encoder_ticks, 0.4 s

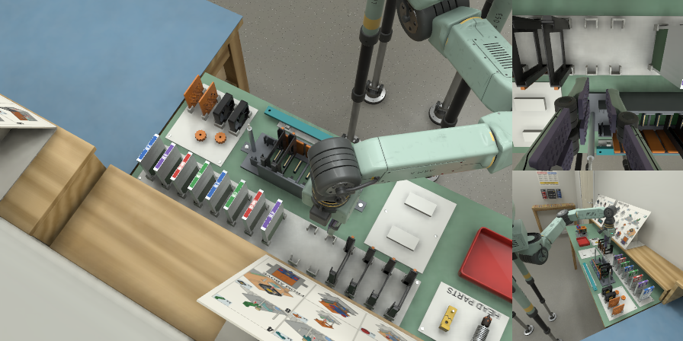R joints -47 106 76 99 71 101 132, 709 -47 131, 0 0 -100, -14 -99 0, 18. Torso joints 594. Base. Camera 1029 35 1146, -33 -22 -92, -39 92 -9
1514,3256,2909,3178,2858,3193,3550,18,594,0,0,2048

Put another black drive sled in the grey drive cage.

1507,3236,2937,3082,2904,3201,3663,18,594,0,0,2048
